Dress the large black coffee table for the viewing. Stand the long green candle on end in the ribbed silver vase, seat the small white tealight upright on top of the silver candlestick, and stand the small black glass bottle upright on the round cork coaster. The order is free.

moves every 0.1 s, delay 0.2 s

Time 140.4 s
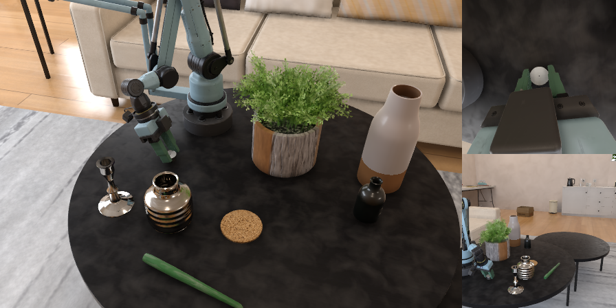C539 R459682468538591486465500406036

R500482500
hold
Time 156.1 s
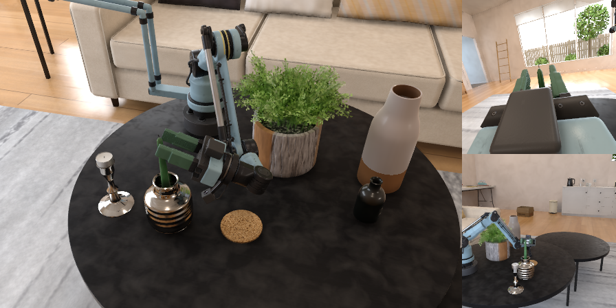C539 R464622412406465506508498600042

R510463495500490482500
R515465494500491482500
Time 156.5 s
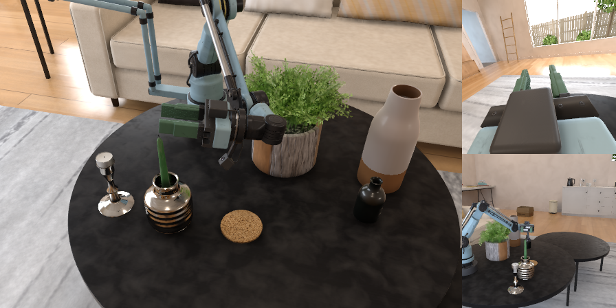C539 R467608410401487494495497600042

R532479492500492481500
R538488492500493481500
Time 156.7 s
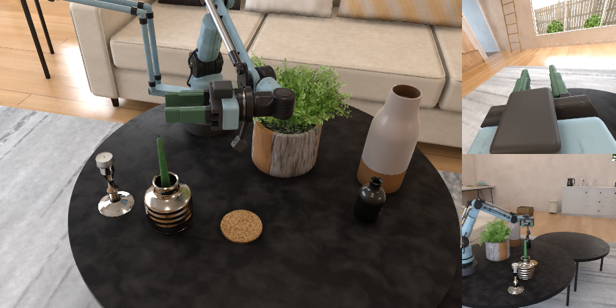C539 R471602409401500489489498599042

R542495492500494481500
R544503494500494481500
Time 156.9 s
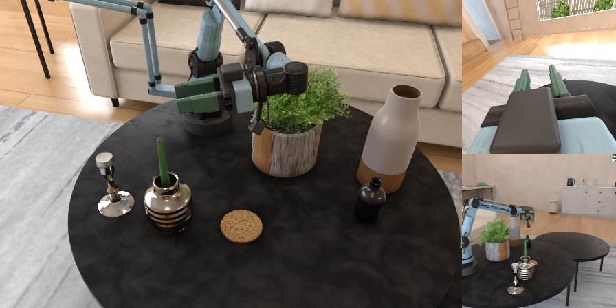C539 R477597407402514483483500599042

R543510495500494481540
R544515496500495480540
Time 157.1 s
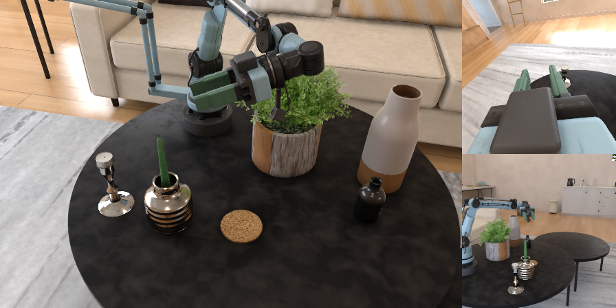C539 R486596406406527479479502598042

R543518497501496480540
R543521498501496480540
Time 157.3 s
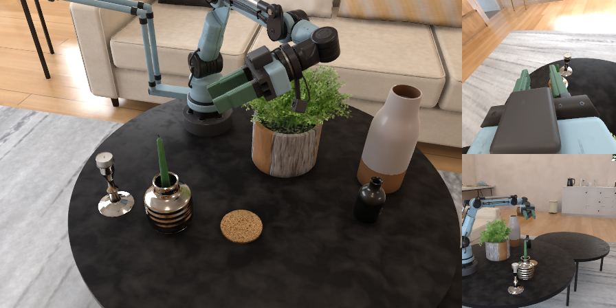C539 R495598405411539475475506597042

R542522498501497480540
R541523499501498479537
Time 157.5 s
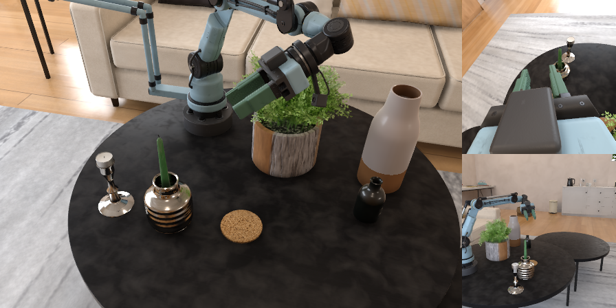C539 R503601404418551473474509596042

R541524501502498479500
R540525502502498480500
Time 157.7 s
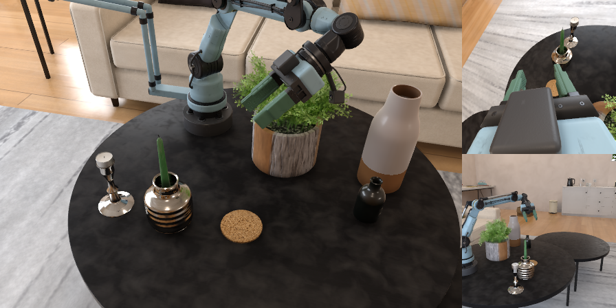C539 R514607404429565472473513596074

R540526502502499480500
R540527503503500479500
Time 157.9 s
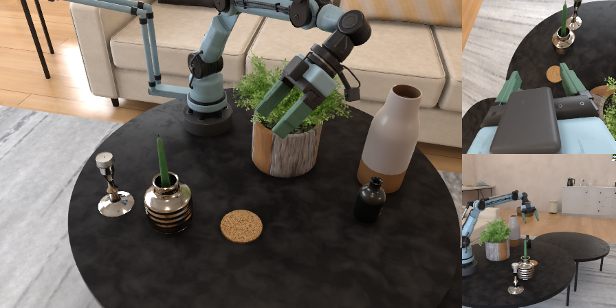C539 R520610404437573472474515595085

R540527504503500479500
R539526505504500480500
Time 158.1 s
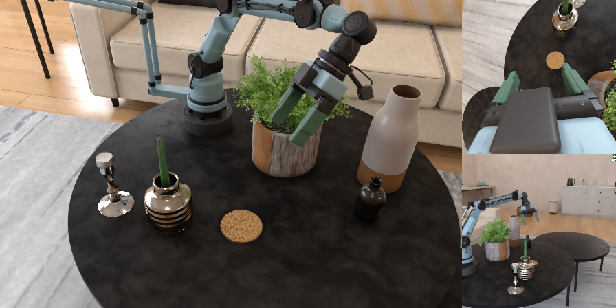C539 R528616404448581472475517595090

R539526505504501480500
R538526506505502480500
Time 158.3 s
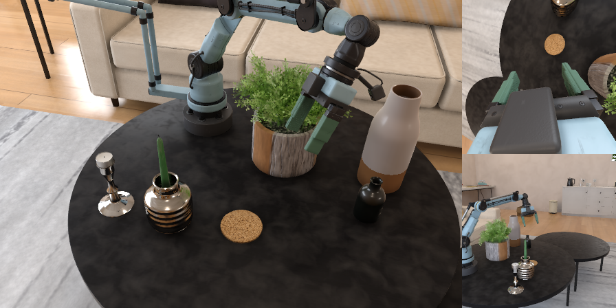C539 R537621405460588474478518596090

R539527507505502479500
R538526508506502480500
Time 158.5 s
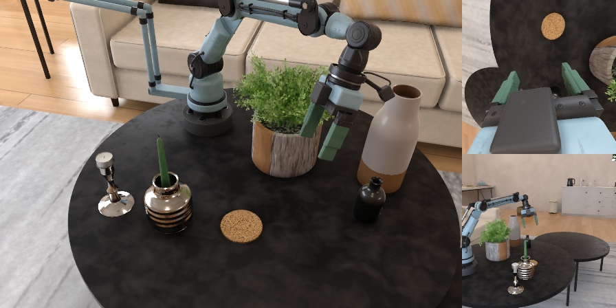C539 R545626406473593477481518596090

R537526508507503480500
R537525509507503481500
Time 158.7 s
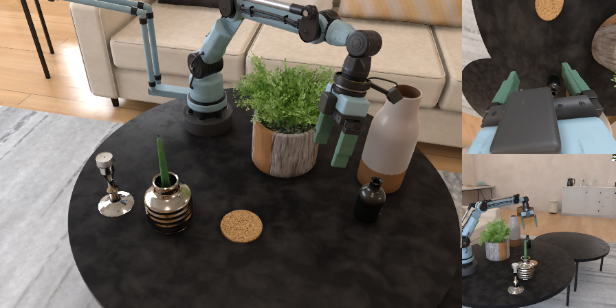C539 R552632408486597481485517597090

R537525509507503481500
R536525510508504482500
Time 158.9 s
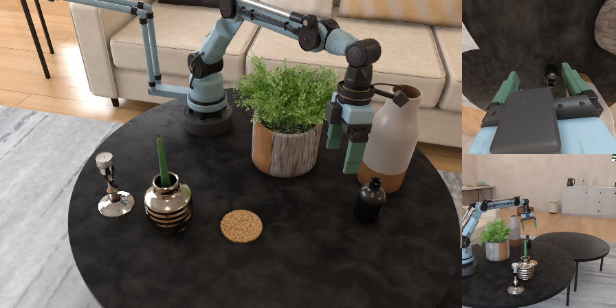C539 R562639410502599487490514599090

R534524510509504482500
R528519510508503485500
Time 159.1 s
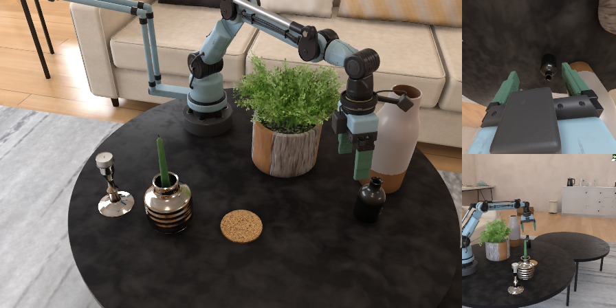C539 R568642411512599490493511599090

R521514508506502489500
R512508505503501494500
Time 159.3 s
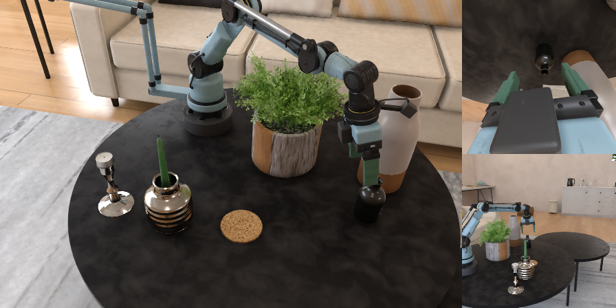C539 R575647413524597495497506600090

R505504502501501497500
R501501500
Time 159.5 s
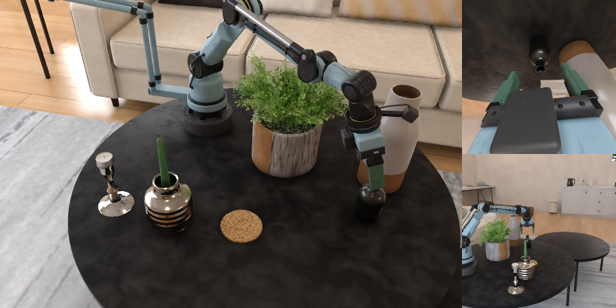C539 R579651415532595499499501600090

hold
hold
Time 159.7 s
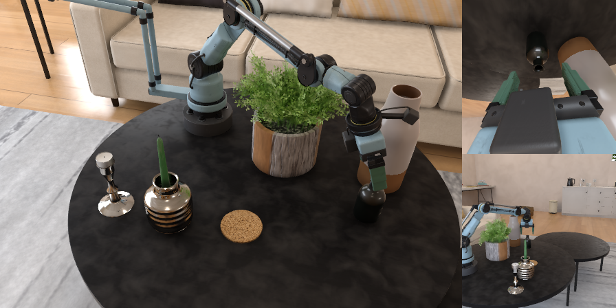C539 R581651415534594500500500600090

R502510499
R504521499
R506533499
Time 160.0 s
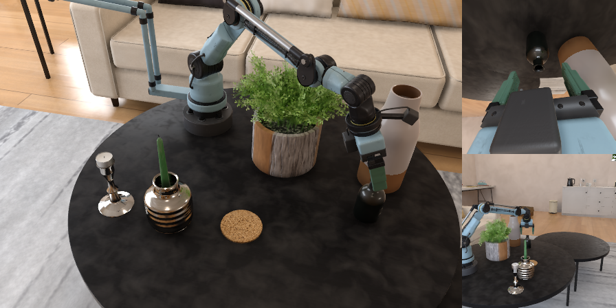C539 R581651415534594500500500600090

R507539500
R506537500
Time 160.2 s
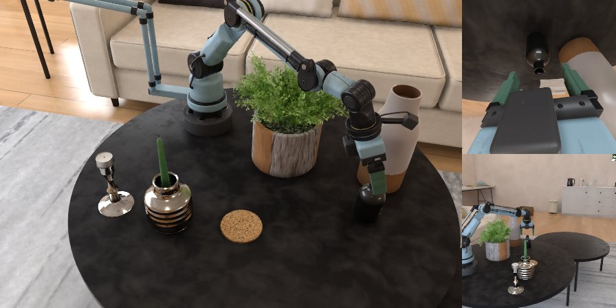C539 R581655415534594500500500600090

R505530500501500500460
R504522500501500500460
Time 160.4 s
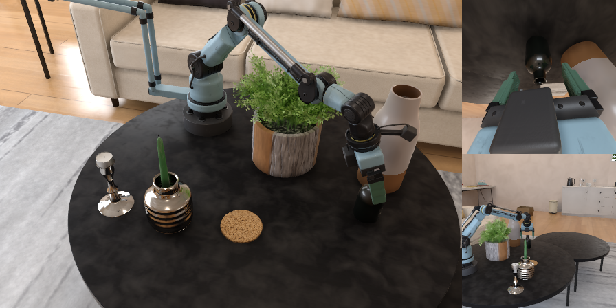C539 R583663415534594500500500600090

R503515500500500500460
R501507500
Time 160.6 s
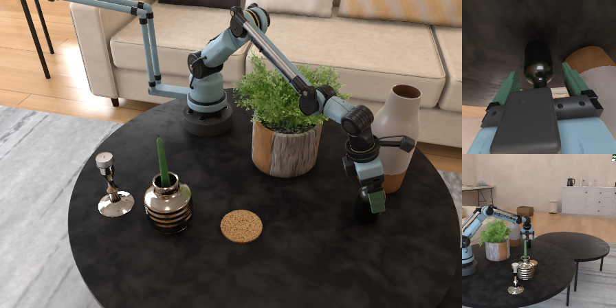C539 R584670415534594500500500600090

R500502500500500500460
R500500500500500500460
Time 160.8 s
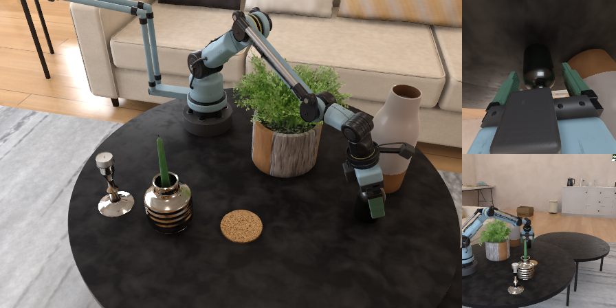C539 R585673415534594500500500600084

R500500500500500500490
R500500500500500500490
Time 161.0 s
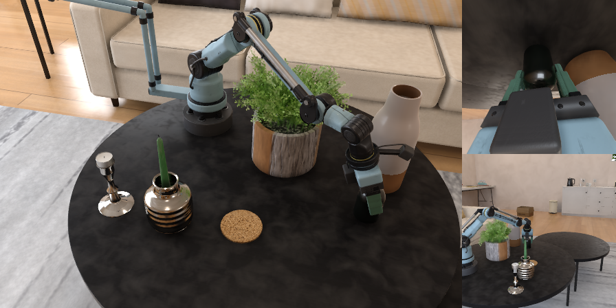C539 R585674415534594500500500600061

R500500500500500500490
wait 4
R500490500
R500480500
R500474500
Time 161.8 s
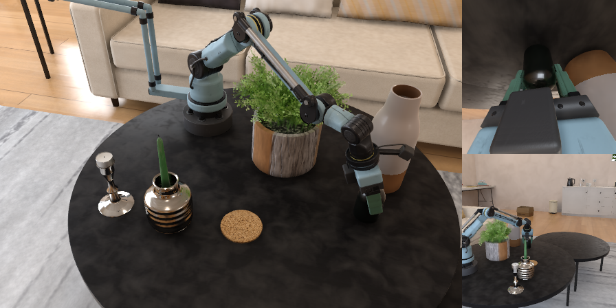C539 R585674415534594500500500600061

R500475500
R500483500
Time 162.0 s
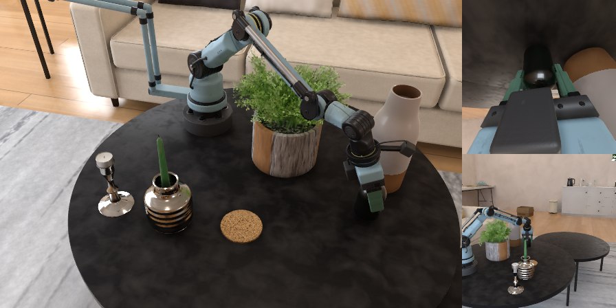C539 R585670415534594500500500600061

hold
hold
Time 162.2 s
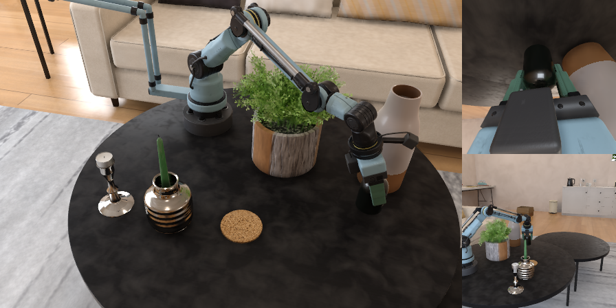C539 R585665415534594500500500600061

hold
R489499499
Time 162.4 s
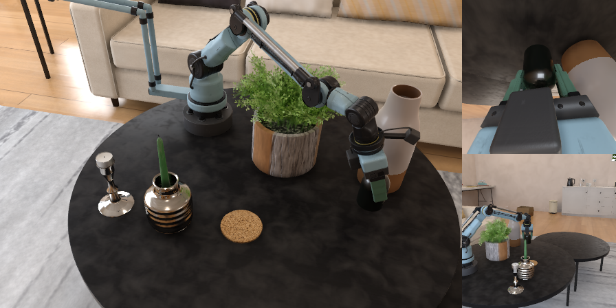C539 R585663415534594500500500600061

R477498497
R463498495
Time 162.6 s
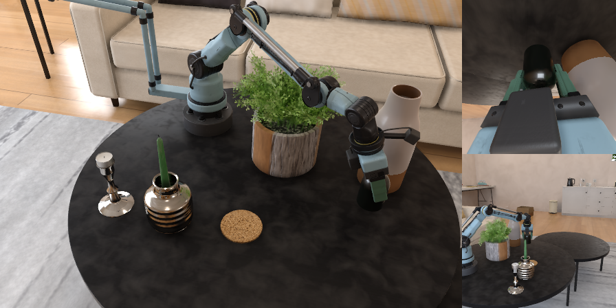C539 R585663415534594500500500600061

R455497495
R448497494
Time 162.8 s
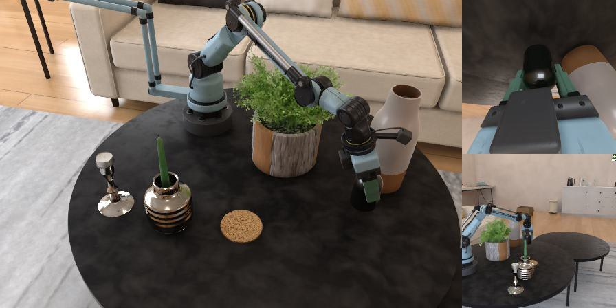C539 R579663414534594500500500600061

R446497494
R444498493
